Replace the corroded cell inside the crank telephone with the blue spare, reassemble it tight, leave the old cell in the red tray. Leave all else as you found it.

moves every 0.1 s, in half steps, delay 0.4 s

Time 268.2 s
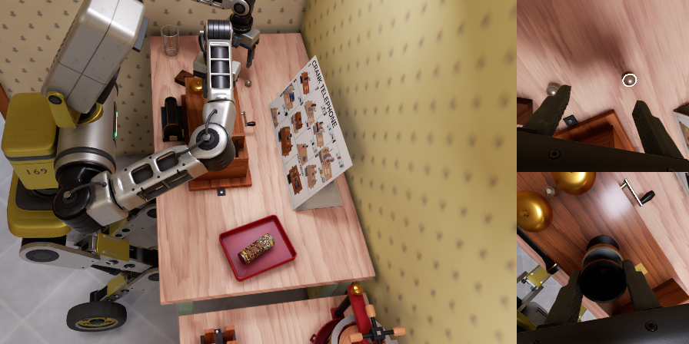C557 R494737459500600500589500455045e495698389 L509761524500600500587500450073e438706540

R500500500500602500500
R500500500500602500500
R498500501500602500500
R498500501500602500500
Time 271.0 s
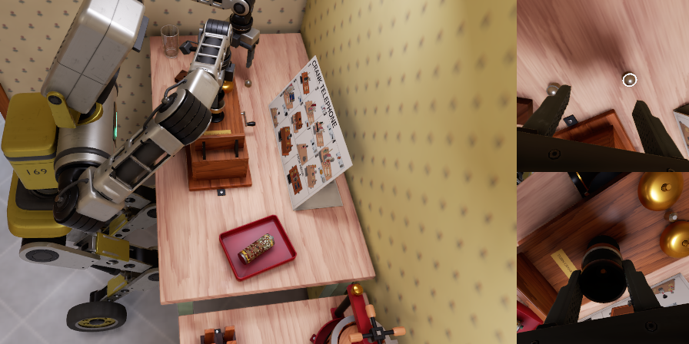C557 R494737459500600500524500597045e481675389 L509761524500600500587500450073e438706540

R502500499500538500500
R502500499500522500500
hold
hold
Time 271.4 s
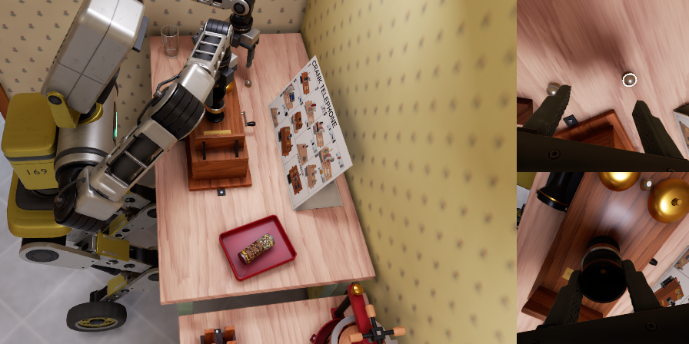C557 R494737459500600500567500574045e477672390 L509761524500600500587500450073e438706540

R502500499500528500500
R502500499500548500500
R502500499500538500500
hold
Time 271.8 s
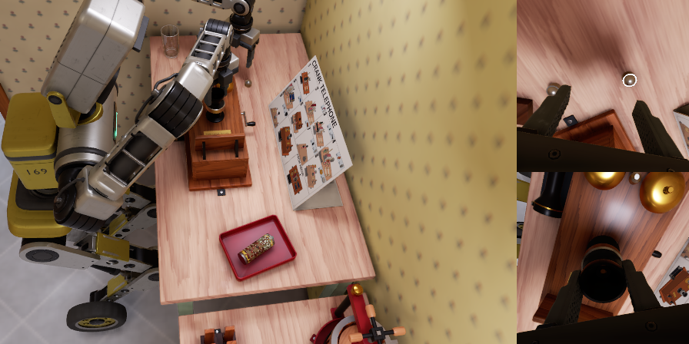C557 R494737459500600500573500569045e477671390 L509761524500600500587500450073e438706540

hold
R500500500500508500514 L513518494500480500469
R500496500 L526538489500458500500
R500474500 L536552486500444500500
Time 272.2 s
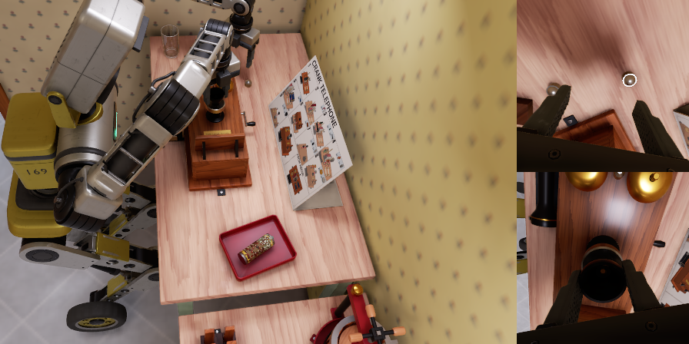C557 R494737459500600500585500553045e475670391 L509761524500600500587500450073e438706540

R499454498499504498540 L539556485502438499500
R503452489499500498540e484482490 L534550487502446499500e536506482
R506462473500496500521e490482476 L526536489499460498500e527502485
R511478444500492500500 L513518494499478498500
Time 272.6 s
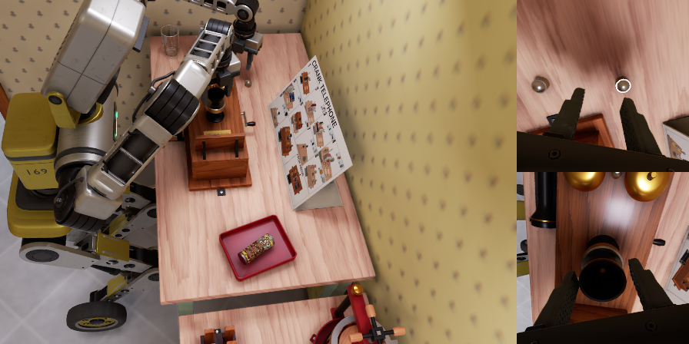C557 R494735459500600500586500551059e475670390 L513768522499600500597500475042e443707538

R517494415500490500500 L503506497
R522504398500488500500
R524510393501486502500
R524514393500486500500
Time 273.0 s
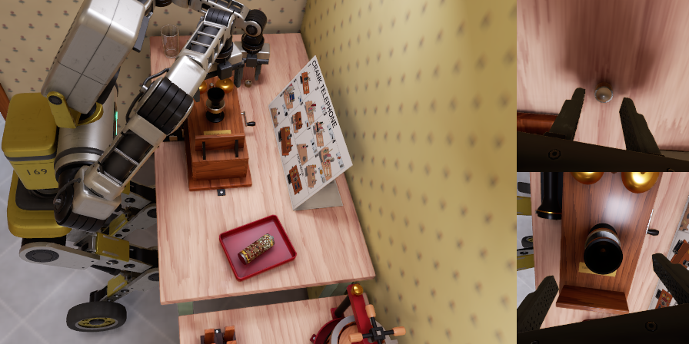C557 R495727453500600500585500553110e473666384 L519776520500600500600500505042e450708535

R522516392498486501500
R522518392498486501500
R523520396500486500500
R521528403500488500500e494516418
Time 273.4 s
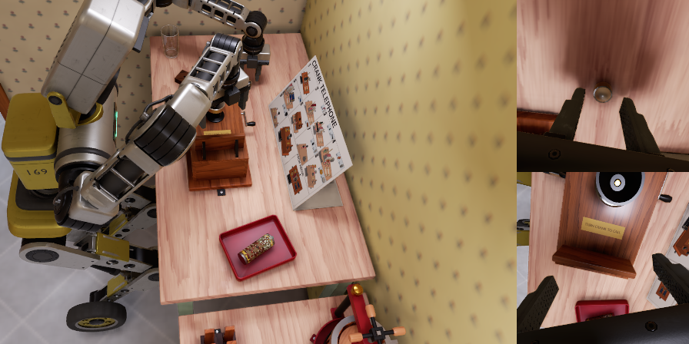C557 R501729430500600501579499561110e476664363 L519776520500600500600500506042e449708535

R518534414498488501500
R513538443498490501500
R507538470498494501500
R503522489
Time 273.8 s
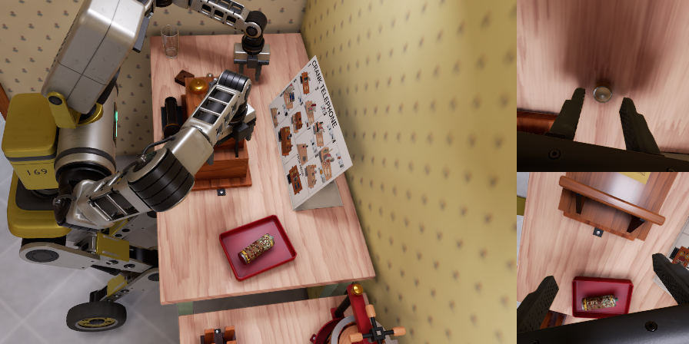C557 R505734407500600501573499569110e476667342 L519776520500600500600500505042e449708535

R499506498
hold
hold
R500500500 L500512500
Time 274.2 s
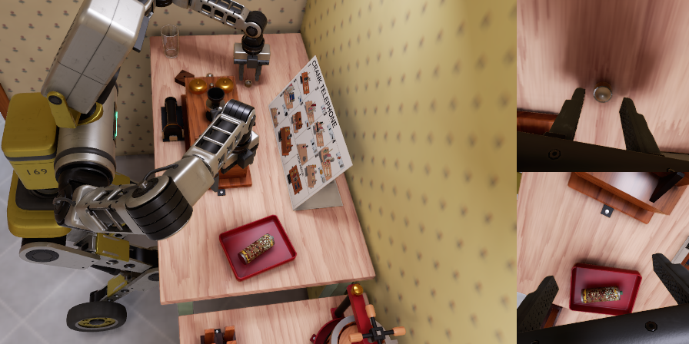C557 R507741399500600500569500572110e477670336 L519776520500600500600500505042e449708535

L500524500
L500530500
L500528500
L500518500
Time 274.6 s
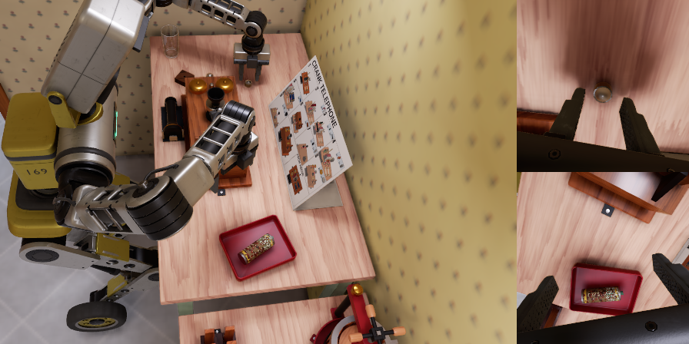C557 R507741399500600500569500572110e477670336 L519777520500600500600500505042e450708535

L500510500
hold
hold
L501500502500500500460
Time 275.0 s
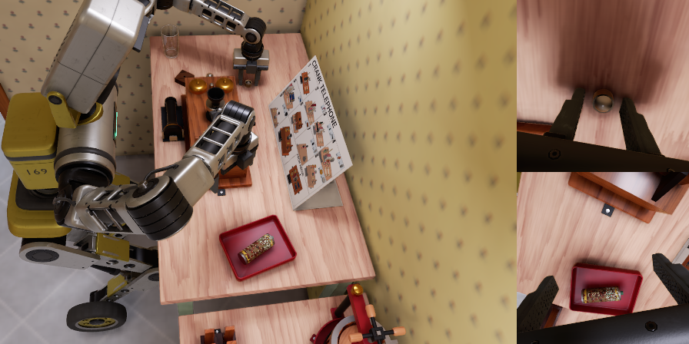C557 R507741399500600500569500572110e477670336 L519782520500600500600500505042e450710535

L500500500500500500460
L500500500500500500464
hold
hold
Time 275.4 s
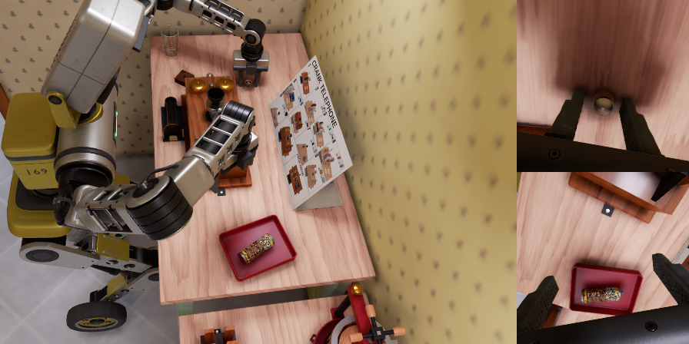C557 R507741399500600500569500572110e477670336 L519783520500600500600500505036e450710535

hold
L500474500500498500500
L499444498500494500500
L496416493500484500500
L491402486500476500500
L484404471500472500500e486460496
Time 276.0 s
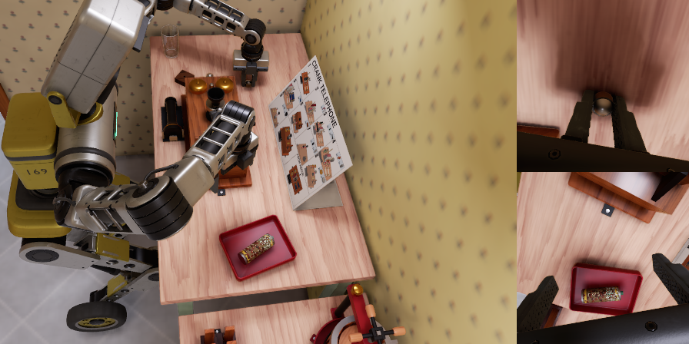C557 R507741399500600500569500572110e477670336 L519782520500600500600500506022e450710535

L476418457500472500500e486462496
L464430442501474502500e484466497
L456438430499472503500e484468497
L451444421498470501500
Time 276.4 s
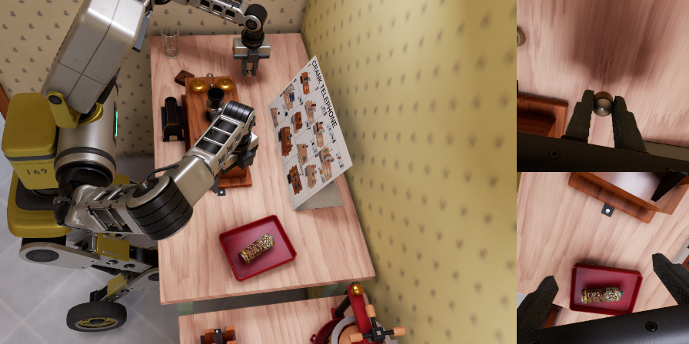C557 R507741399500600500569500572110e477670336 L517764518501600500598499519022e447703535

L451446419500470500500
L454456424500474500500
L462472435498478501500
L473498456498484501500
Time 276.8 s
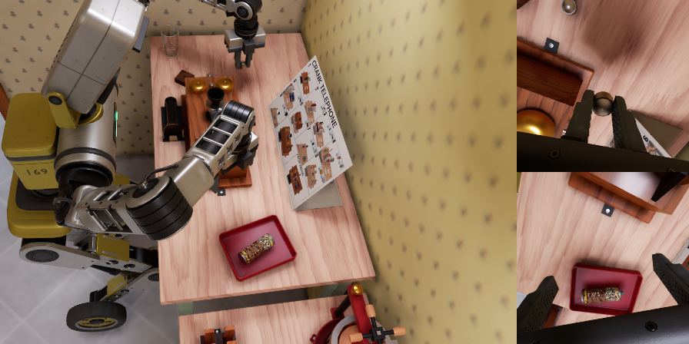C557 R507741399500600500569500572110e477670336 L509749505500600500592500539022e444696535

L486516477498490501500
L495516491
hold
hold
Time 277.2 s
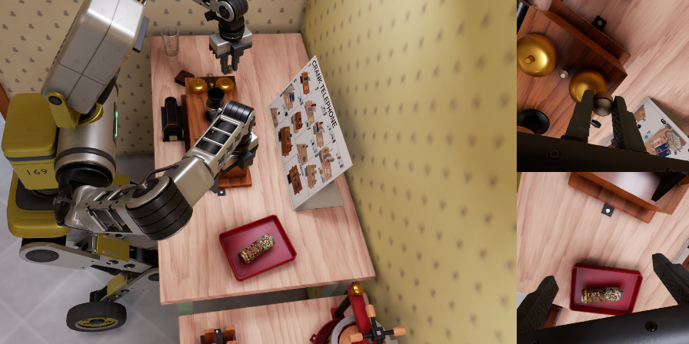C557 R507741399500600500569500572110e477670336 L500741489501600500583499555022e443692533

hold
L501514502
L501524502
L500524500
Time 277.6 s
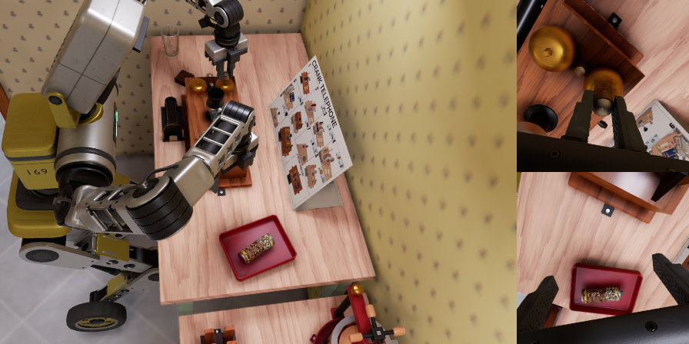C557 R507741399500600500569500572110e477670336 L499744487500600500582500558022e443692533

L500514500
L500506500
hold
hold
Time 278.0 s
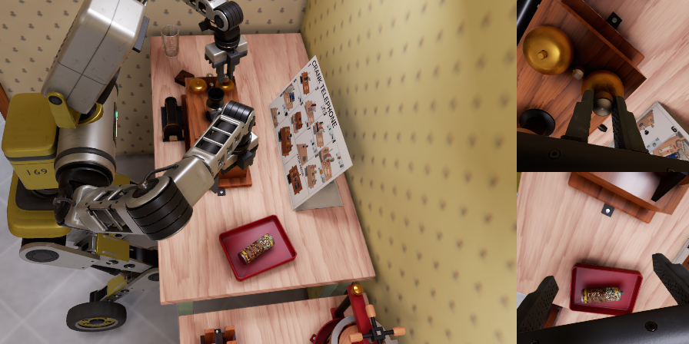C557 R507741399500600500569500572110e476670336 L499747488500600500582500558022e443694534

L500502500500546500500e500500500
L500502500500592500500
L500502500500610500500
L500502500500612500500e503510503
L500502500500612500500
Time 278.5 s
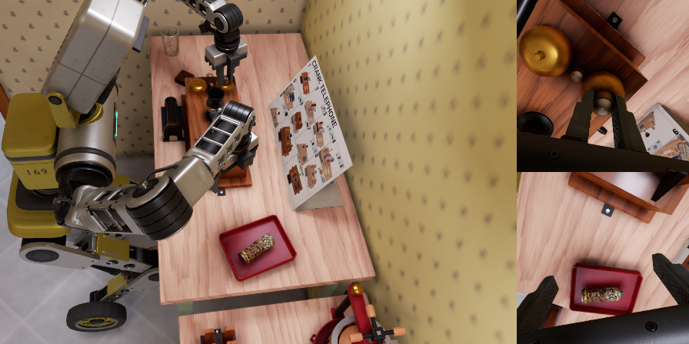C557 R507741399500600500569500572110e477670336 L499748488500600500588500547022e444694534

L500502500500612500500
L500502500500612500500
L500502500500610500500e503508501
L500502500500610500500
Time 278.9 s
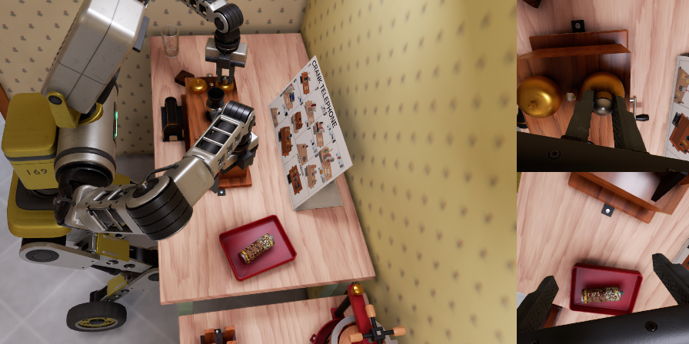C557 R507741399500600500569500572110e477670336 L499748488500600500594500466022e444696535

L500502500500612500500
L501502502500612500500e503508501
L501502502500612500500
L501502502500612500500
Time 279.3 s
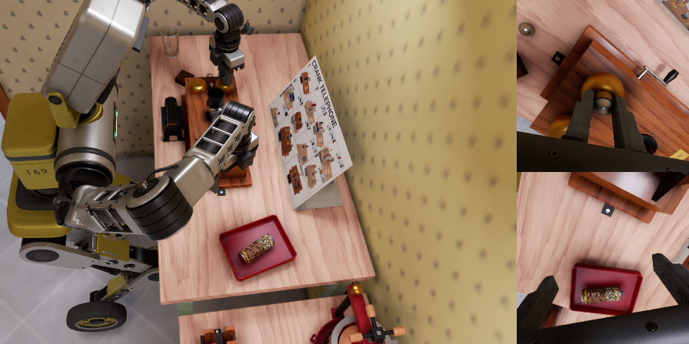C557 R507741399500600500569500572110e477670336 L499748488500600500539500408022e445699535

L501502502500612500500
L500502500500610500500e501506502
L500502500500610500500
L500500500500612500500
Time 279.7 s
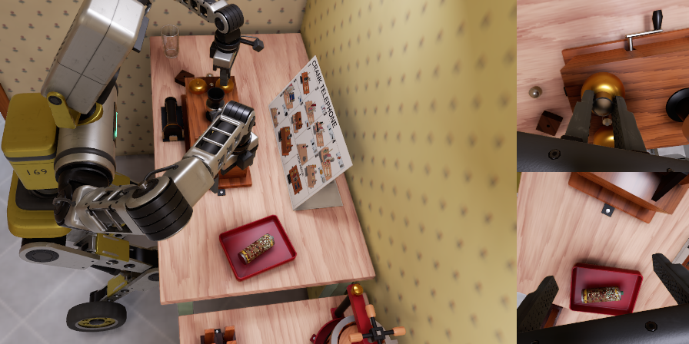C557 R507741399500600500569500572110e477670336 L499748488500600500457500410022e446701535

L500500500500612500500e501508502
L500500500500612500500
L500500500500612500500
L500500500500612500500e501506502
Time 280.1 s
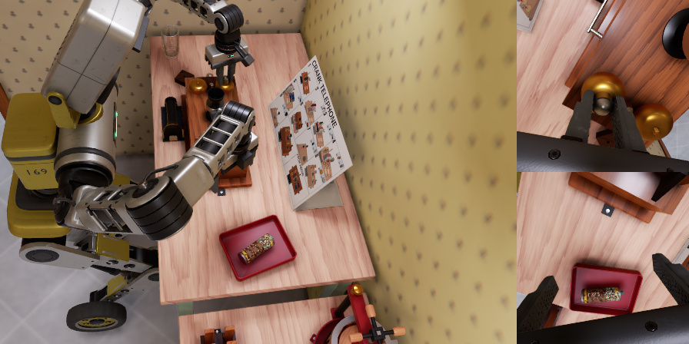C557 R507741399500600500569500572110e477670336 L499748488500600500404500471022e447703536

L500500500500610500500
L500500500500610500500
L500500500500612500500e501508502
L500500500500612500500
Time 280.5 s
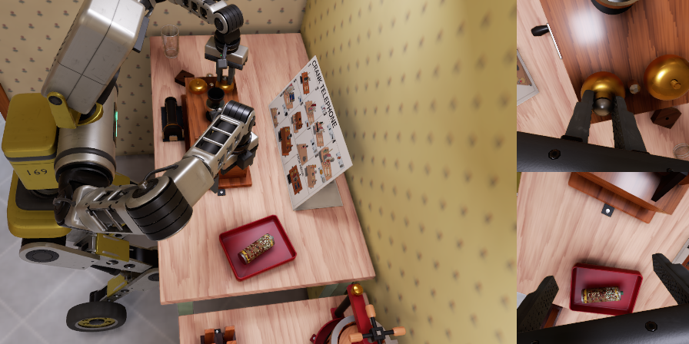C557 R507741399500600500569500572110e476670336 L499748488500600500414500551022e447705536

L500500500500612500500
L500500500500612500500e502504499
L500500500500606500500
L500500500500576500500
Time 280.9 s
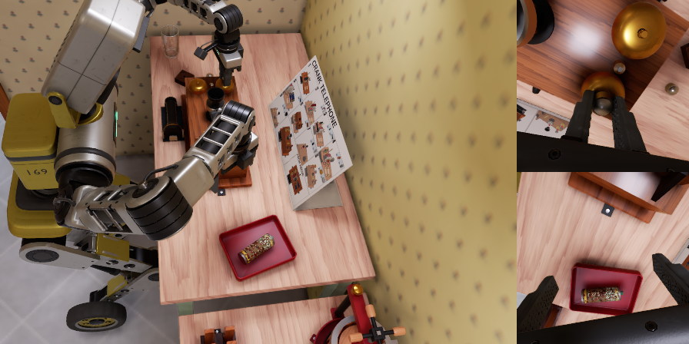C557 R507741399500600500569500572110e476670336 L499748488500600500480500598022e448707536

L500500500500544500513
L500500500500520500500
hold
hold
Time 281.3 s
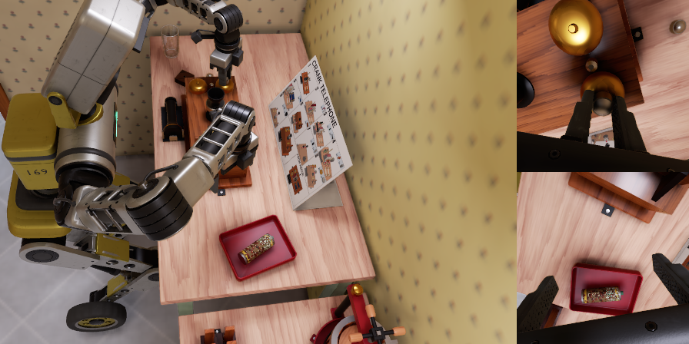C557 R507741399500600500569500572110e476670336 L499748488500600500550500587022e448708536

L500500500500492500500
L500500500500454500500
L500500500500412500500e499490498
L500500500500392500500
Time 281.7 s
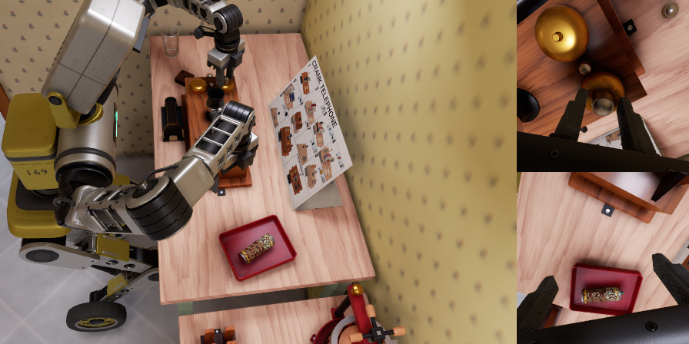C557 R507741399500600500569500572110e476670336 L499748488500600500558500582035e448709536

L502500499500388500500
L500502500500388500500e497490499
L500500500500390500500
L500498500500390500500
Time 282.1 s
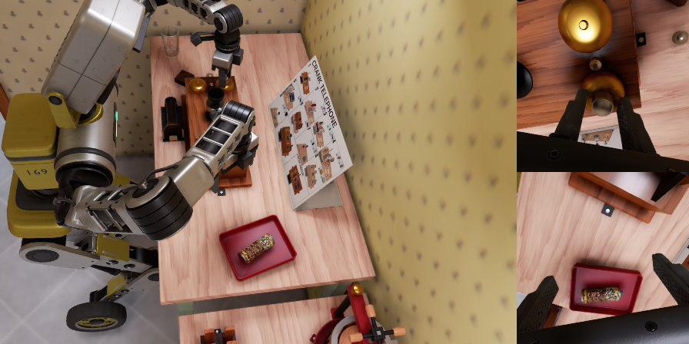C557 R507741399500600500569500572110e476670336 L499748488500600500507500600035e448707536

L500500500500388500500e497490499
L500500500500388500500
L500500500500388500500
L500500500500388500500e496488499
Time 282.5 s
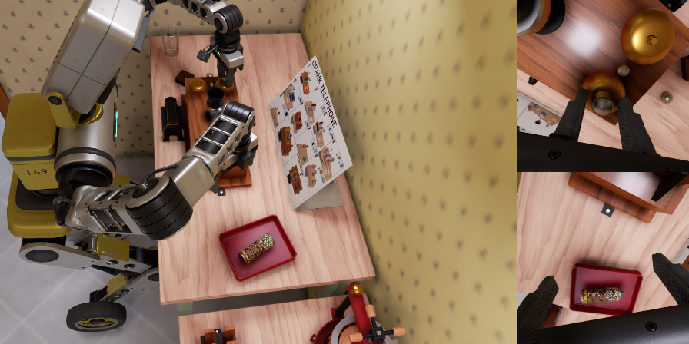C557 R507741399500600500569500572110e476670336 L499748488500600500431500573035e447706536

L500500500500390500500
L500500500500390500500
L500500500500388500500
L500500500500388500500e496488499
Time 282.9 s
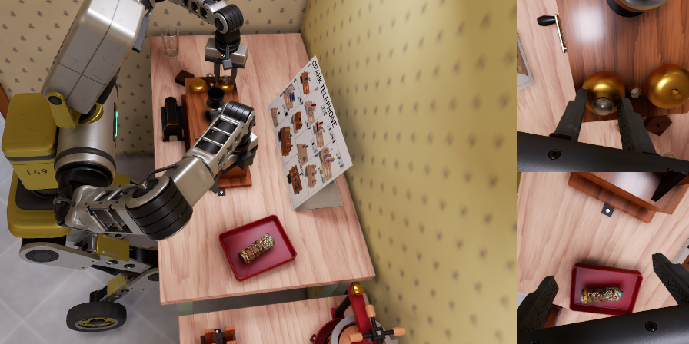C557 R507741399500600500569500572110e476670336 L499748488500600500400500497035e447704536

L500500500500388500500
L500500500500388500500
L500500500500390500500
L500500500500390500500e495486497
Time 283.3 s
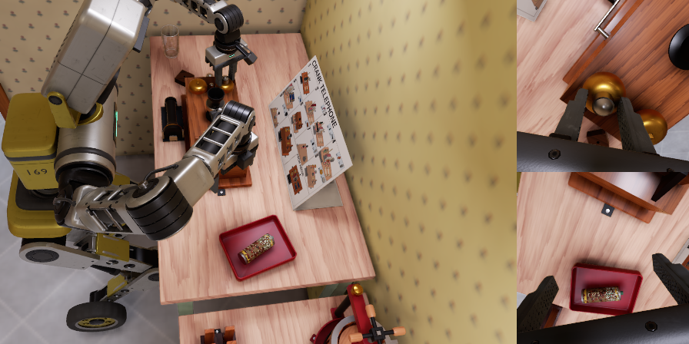C557 R507741399500600500569500572110e477670336 L499748488500600500434500424035e446702536

L500500500500388500500
L500498500499388498500
L500500500499388498500
L500500500500388500500e497486497
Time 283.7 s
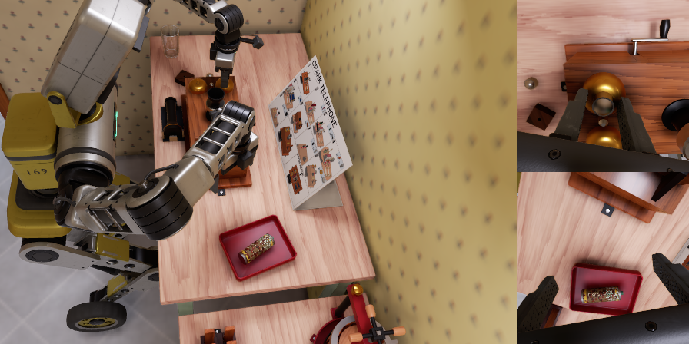C557 R507741399500600500569500572110e477670336 L499748488500600500512500401035e446700535

L500500500500390500500
L500500500500390500500
L500500500498388501500e497490497
L500500500500388500500
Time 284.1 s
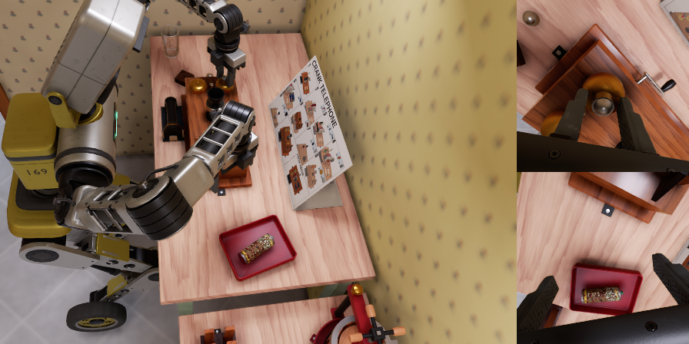C557 R507741399500600500569500572110e476670336 L499748488500600500582500442035e445698535

L500500500500394500500
L500500500500424500500e497488497
L500500500500456500465
L500500500500480500500
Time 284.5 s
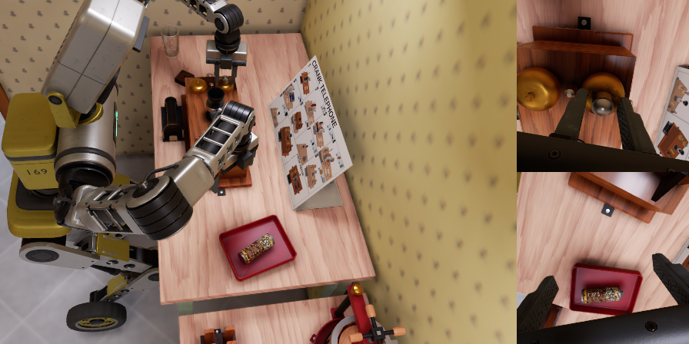C557 R507741399500600500569500572110e477670336 L499748488500600500598500521035e444695534

hold
hold
L500500500500546500500
L500500500500592500500
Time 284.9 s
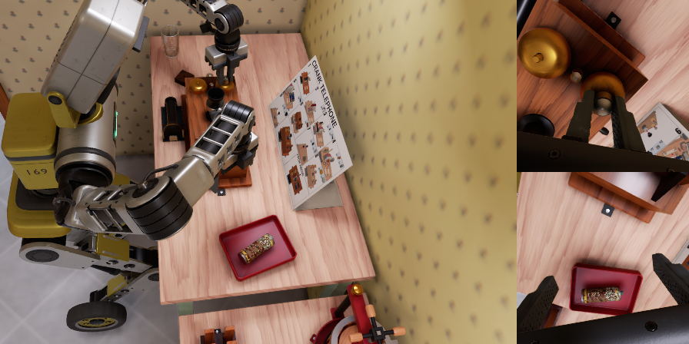C557 R507741399500600500569500572110e477670336 L499748488500600500582500558021e444694534

L500500500500610500500e501510504
L500500500500610500500
L500500500500612500500
L500500500500612500500e503512503
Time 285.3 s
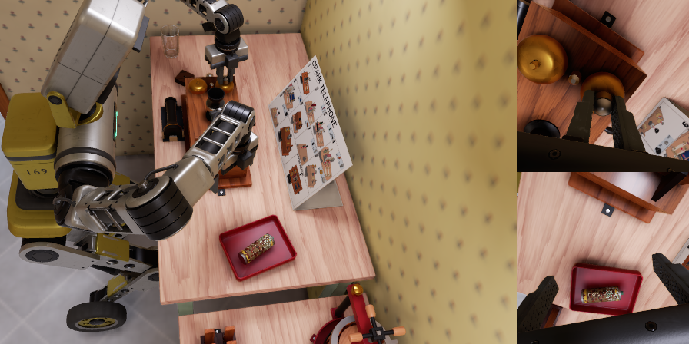C557 R507741399500600500569500572110e477670336 L499748488500600500596500528021e444695534

L500500500500612500500
L500500500500612500500e501506502
L500500500500612500500
L500500500500610500500
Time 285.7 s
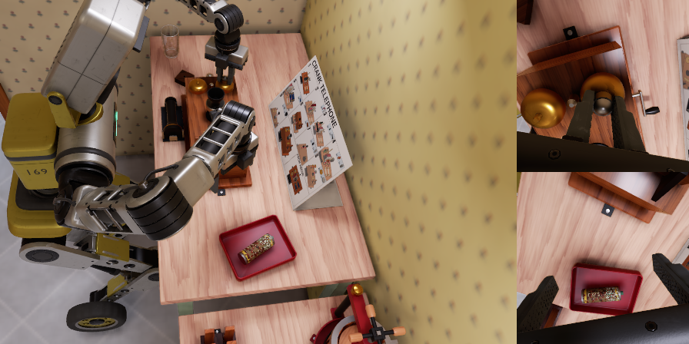C557 R507741399500600500569500572110e477670336 L499748488500600500585500448021e445698535

L500500500500610500500
L500500500500612500500e503506501
L500500500500612500500
L500500500500612500500
